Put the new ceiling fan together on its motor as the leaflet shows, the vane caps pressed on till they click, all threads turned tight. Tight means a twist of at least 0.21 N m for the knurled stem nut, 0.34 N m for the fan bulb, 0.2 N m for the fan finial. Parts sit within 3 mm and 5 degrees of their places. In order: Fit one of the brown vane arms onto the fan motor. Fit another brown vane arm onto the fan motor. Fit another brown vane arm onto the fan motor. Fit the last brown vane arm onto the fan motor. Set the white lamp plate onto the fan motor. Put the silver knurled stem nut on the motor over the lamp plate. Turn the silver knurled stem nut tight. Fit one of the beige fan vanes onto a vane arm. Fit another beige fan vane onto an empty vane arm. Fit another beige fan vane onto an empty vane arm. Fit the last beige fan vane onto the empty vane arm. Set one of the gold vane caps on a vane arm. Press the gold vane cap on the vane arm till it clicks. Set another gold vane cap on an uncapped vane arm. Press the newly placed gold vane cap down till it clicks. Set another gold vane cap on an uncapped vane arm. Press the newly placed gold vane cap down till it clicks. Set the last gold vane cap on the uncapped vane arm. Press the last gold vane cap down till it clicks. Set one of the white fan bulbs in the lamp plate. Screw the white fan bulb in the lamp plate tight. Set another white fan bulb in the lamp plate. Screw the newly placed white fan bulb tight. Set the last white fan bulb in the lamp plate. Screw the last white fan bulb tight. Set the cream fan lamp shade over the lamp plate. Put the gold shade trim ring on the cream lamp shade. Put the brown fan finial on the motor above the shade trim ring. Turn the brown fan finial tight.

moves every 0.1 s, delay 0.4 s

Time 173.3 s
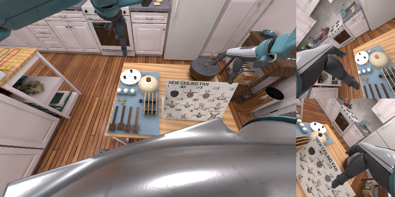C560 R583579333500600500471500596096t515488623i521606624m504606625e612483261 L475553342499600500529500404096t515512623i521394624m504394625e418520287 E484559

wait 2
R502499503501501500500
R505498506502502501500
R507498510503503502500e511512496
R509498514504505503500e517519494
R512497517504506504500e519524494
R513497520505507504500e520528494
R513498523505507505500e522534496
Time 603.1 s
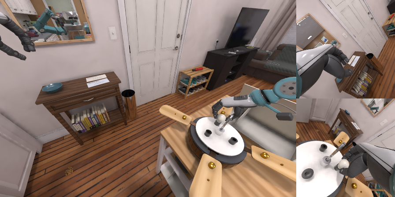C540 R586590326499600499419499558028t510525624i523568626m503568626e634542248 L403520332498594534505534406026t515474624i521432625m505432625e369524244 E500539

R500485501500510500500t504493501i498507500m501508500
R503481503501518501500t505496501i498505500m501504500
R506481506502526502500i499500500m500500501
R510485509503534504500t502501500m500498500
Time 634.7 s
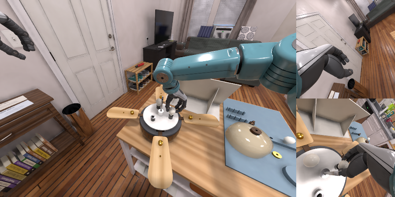C540 R530587337483598497597518515028t515523624i522564626m504567625e573517298 L403519332498594534505534406026t515474624i521432625m505432625e369524245 E500539

Rt502511497i499493498
R500501500500497500500t501504499i500497499m500499500
R498499500502486497500t500499500i500501500m500501500
R496497499504472494500t500499500i500501500e501487495
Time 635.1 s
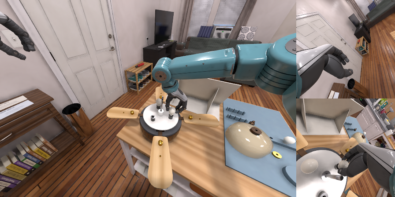C540 R530587337483598499598518506028t515524625i522565626m504567625e572517298 L403519332498594534505534406026t515474624i521432625m505432625e369524245 E500539

R496497498506459493500t499498500i500502500m500502500
R497499498506450493500t499497500i500501500m500502500
R498501498504445493500t500495500i500503500m500504500e526491490
R500502499503444494500t500498500i500504499m500504499
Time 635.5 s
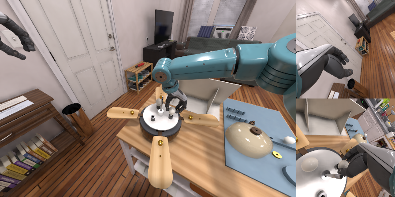C540 R530587337484599498598516514029t516523625i522566626m504567625e572517298 L403519332498594534505534406026t515474624i521432625m505432625e369524245 E500539

R501502499502445496500t500500499i499504499m500502500e541499485
R501501499501445499500t500502500i499502500
R501500499500444500500e546509480
R501500500500446501500t500501500i500499500
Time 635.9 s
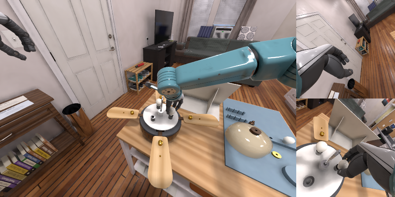C540 R529587337496600499566504575036t515520625i522570626m504571626e578512295 L403520332498594534505534406026t515474624i521432625m505432625e369525245 E500539

R501500500500453501500e527508485
R501500501500461501500
R501500502500465500500
R500500502500465500500
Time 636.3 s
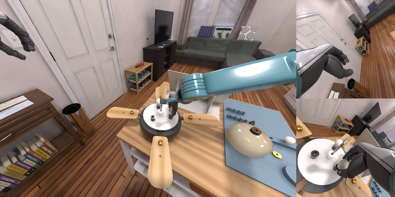C540 R529588336500600500480500598038t515520625i521573626m504573626e601514285 L403519332498594534505534406026t515474624i521432625m505432625e369524245 E500539

R500500501500466501500e511529503
R501500500501476501500
hold
R500499500
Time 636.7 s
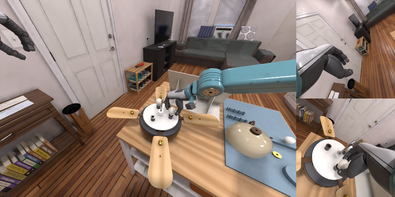C540 R530588336500600499430500571037t515521624i521572625m504573626e606518283 L403519332498594534505534406026t515474624i521432625m505432625e369524245 E500539

hold
Rt500501500i500498500m500498500
Rt500505500i500495500m500494500
hold
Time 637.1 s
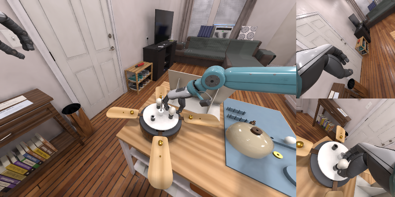C540 R530587336499600500413499549037t515521624i521572625m504573626e608524283 L403519332498594534505534406026t515474624i521432625m505432625e369524245 E500539

Ri500498500m500494500
R500500500500501500500t500499500i500501500
R500500500499511500500t500504499i500496499m500498499
R500500500499524499500t500509498i500493498m500498498
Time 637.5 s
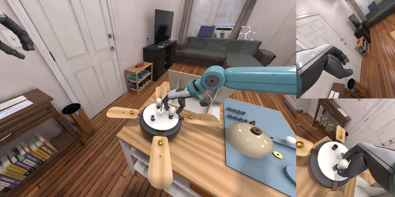C540 R530587336499600500413499549032t515523624i521570626m504569626e608524283 L403519332498594534505534406026t515474624i521432625m505432625e369524245 E500539

R500501499500532499500e495482498
R500500499500536500500m500497499
R500500499500538501500t502509498i499494499
R500500500500543500500t503509498i499492499
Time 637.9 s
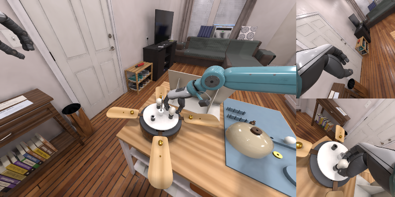C540 R530587336499600499419500559030t515524624i521570625m504567626e607520283 L403519332498594534505534406026t515474624i521432625m505432625e369524245 E500539

R499499500500550500500t503510498m501496499e471490516
R499499500500554500500i499491498
R499500500500556500500e452491521
R499500500500556500500
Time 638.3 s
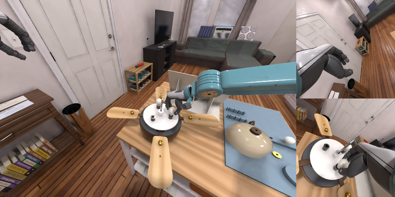C540 R530588336500600499460500592028t514526624i521569625m504567625e602517285 L403520332498594534505534406026t515474624i521432625m505432625e369524245 E500539

R499499500499556500500e451500517
R499500501499557500500
R499500501499557500500
R499499500499551500500e465512510
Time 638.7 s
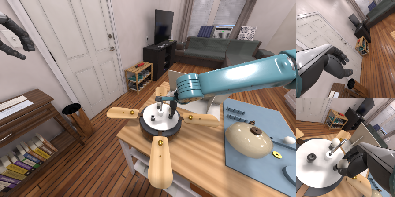C540 R530588336499600500536500593028t515525624i521568625m504567625e584514294 L403519332498594534505534406026t515474624i521432625m505432625e369524245 E500539

R499499500499542500500
R499499500500527500500
Rt504512498i500493499m500497499
hold
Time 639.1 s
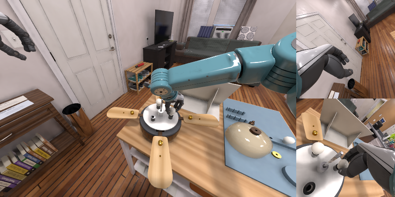C540 R530588336499600500593501538028t514525624i521568625m504566625e567518299 L403520332498594534505534406026t515474624i521432625m505432625e369525245 E500539

hold
Rt503510498
R500500501500498500500t501504499i500497499m500499499
R500500501500487500500t500499500i500500499m501500500
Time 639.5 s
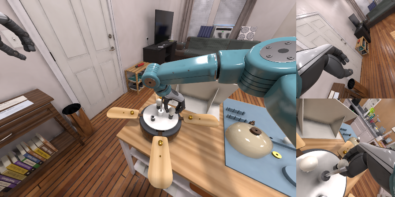C540 R530588336500600500600500507028t515525624i521569626m504567625e564520300 L403520332498594534505534406026t515474624i521432625m505432625e369524245 E500539

R500500501500473500500t500499500i500501500m500501500
R500499500500458501500t500498500i500502500m500502500e524486493
R500500499500449500500t500498500i500502501m500502500
R500500499500445500500t500497500i500503500m500503500
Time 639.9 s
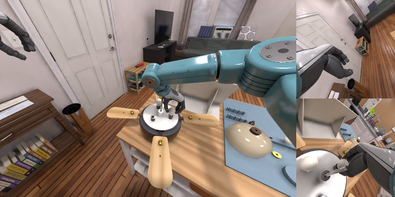C540 R529588336500600500600500510029t515525624i521569626m504567625e565520299 L403520332498594534505534406026t515474624i521432625m505432625e369524245 E500539

R501500499500444500500e546494485
R501500500500444500500t500499500m500503500
R501500499500444500500e548504480
R501500499499445501500
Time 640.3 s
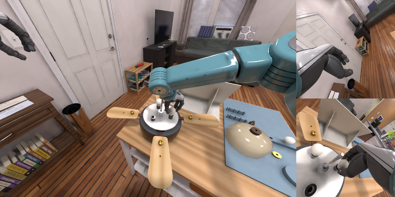C540 R529588336500600500574500567034t515522624i522571626m504570626e578515296 L403520332498594534505534406026t515474624i521432625m505432625e369524245 E500539

R501500500499446501500i500499500e538509480
R501500501500452501500e524502484
R501500501500460501500
R501500501500464501500
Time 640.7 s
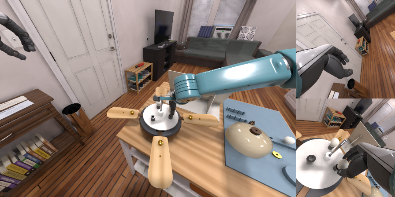C540 R530588336500600500501500600037t515521624i522573626m504573626e598516288 L403519332498594534505534406026t515474624i521432625m505432625e369524245 E500539

R500500502501465501500
R500500502501466500500
R500500501501477500500
hold
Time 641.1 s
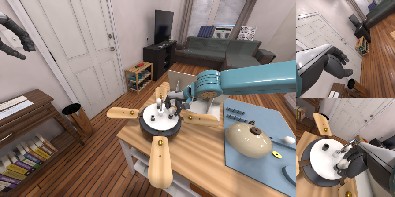C540 R530588336500600499438501579037t515521624i522572626m504573626e606518283 L403519332498594534505534406026t515474624i521432625m505432625e369524245 E500539

hold
hold
Rt500505500i500494500m500494500
hold
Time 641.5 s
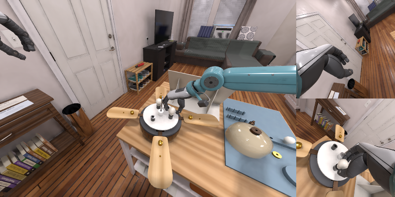C540 R530588336499600500413499549037t515521624i522572626m504573626e608524284 L403519332498594534505534406026t515474624i521432625m505432625e369524245 E500539

Rt500505500i500494500m500494500
R501500500499502500500t500500499i499499500m500494500
R501500500499514500500t500502499i499497499m500498499
R500501499500526499500t500506499i499494499m500498499
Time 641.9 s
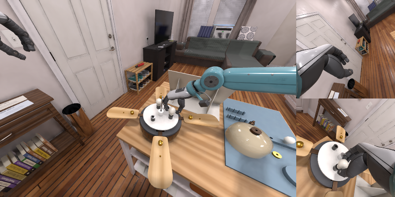C540 R530588336499600500413499549031t515523625i522569626m504569626e608524284 L403519332498594534505534406026t515474624i521432625m505432625e369524245 E500539

R500500498500533499500t501511498i500490498m500497498e493483499
R500500499500536500500t502513497i500489497m500496498
R500500500500538500500t502512498m500494498
R500499500500543500500t502511498m500495498
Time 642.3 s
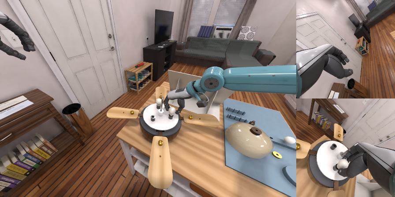C540 R530588336499600499420500560030t515523624i521569626m504567626e608522283 L403519332498594534505534406026t515474624i521432625m505432625e369524245 E500539

R499499500500549500500
R499499500500554500500e460491520
R499499500500556500500
R499499500500556499500e449495519
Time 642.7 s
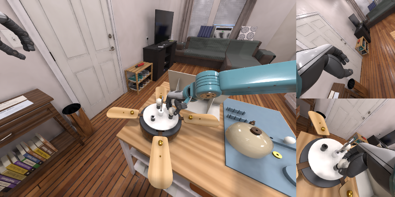C540 R530588336500600499462501592027t514525624i522568626m504567625e604516284 L403519332498594534505534406026t515474624i521432625m505432625e369524245 E500539

R499499500500556499500
R500499500500556499500e455506514
R499499500500556499500
R499499500500550499500e466511508
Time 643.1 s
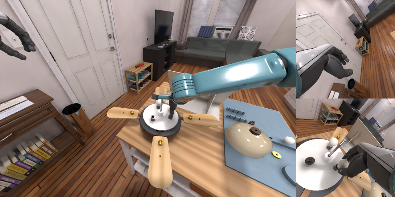C540 R530588336499600499548501588027t514525624i522568625m504567625e583514294 L403520332498594534505534406026t515474624i521432625m505432625e369524245 E500539

R499499500500540500500
R499499500500524500500t504512497
R499499500500509500500
hold
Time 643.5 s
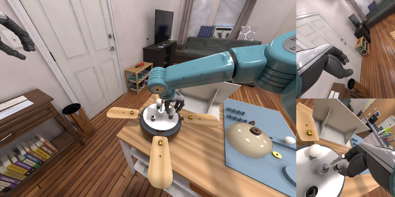C540 R530588336499600500596501528027t514525624i522567625m504567625e567518299 L403519332498594534505534406026t515474624i521432625m505432625e369524245 E500539

R500499500500500500500
Rt502510498i499492498m500497499
Rt501504499i499497499m500499499
R499499500500499500500t500499500i500501500m500501500
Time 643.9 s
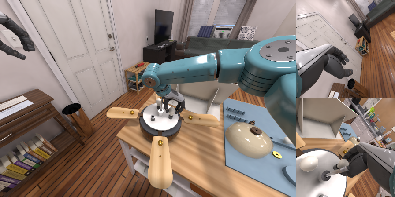C540 R529588336499600500600501506027t515525624i522568625m504567625e563520299 L403519332498594534505534406026t515474624i521432625m505432625e369524245 E500539

R499499500500489500500t500499500i500501500m500501500
R500499500500475500500t500498500i500501500m500502500
R501499500501461500500t500498500i500501500m500502500e522485493
R500499500501451500500t500497500i500502500m500503500
R500500499500446500500
R501501499500444500500i500502500m500502500e545494486
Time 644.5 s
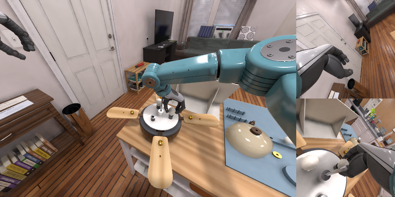C540 R529588336499600499599501512030t515524624i522570626m504568625e564519299 L403519332498594534505534406026t515474624i521432625m505432625e369524245 E500539

R501500500500444500500
R501500499500444500500e549504481
R501499500500445501500i499500500
R501500500500445501500e541509479
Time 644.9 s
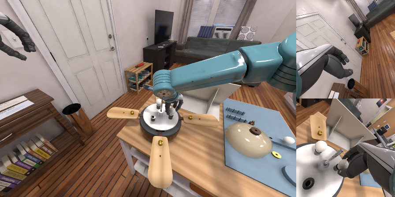C540 R529588337500600500570500572035t515521624i522572626m503571625e577515296 L403520333498594534505534406026t515474624i521432625m505432625e369525245 E500539

R501501500500451500500e527503483
R501500501500460500500
R501499501500465501500
R501500501500465501500m501500500
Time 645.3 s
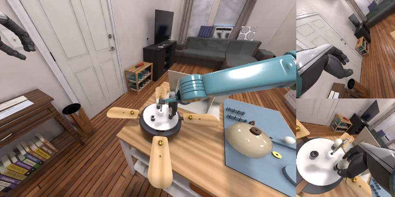C540 R529588336500600500495500600037t515521624i522573626m503572625e597515288 L403520332498594534505534406026t515474624i521432625m505432625e369524245 E500539

R500500502500465500500
R500500501500473500500
hold
hold
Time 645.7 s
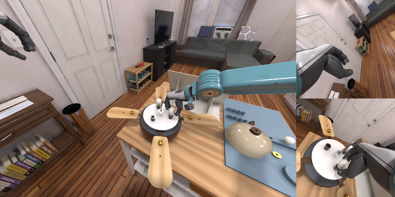C540 R530588336500600500432500573037t515521624i521573626m503572625e607519283 L403520332498594534505534406026t515474624i521432625m505432625e369524245 E500539

R500500500500499500500
hold
R500500500500500500500
hold
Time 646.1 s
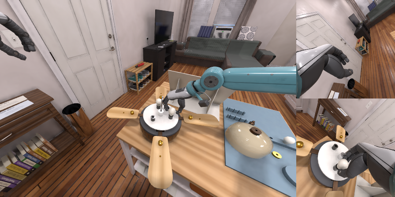C540 R530588336499600499413500549037t515521624i521573626m504572625e608524284 L403520332498594534505534406026t515474624i521432625m505432625e369524245 E500539

Rt500501500i500498500m500499500
Rt500505500i500494500m500495500
R500501500
Rt500505500i500496500m500495500
